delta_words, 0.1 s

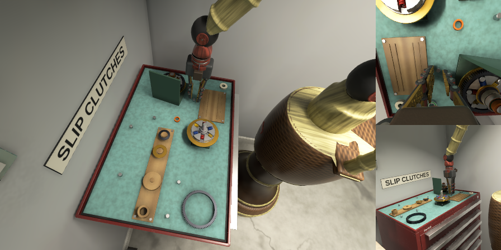R 73 572 497, 0 100 0, -99 0 16, 22. Camera 609, 7 85 52, 100 -8 0

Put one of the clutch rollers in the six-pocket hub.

R left 1 down 10 tipaway 0 open 1
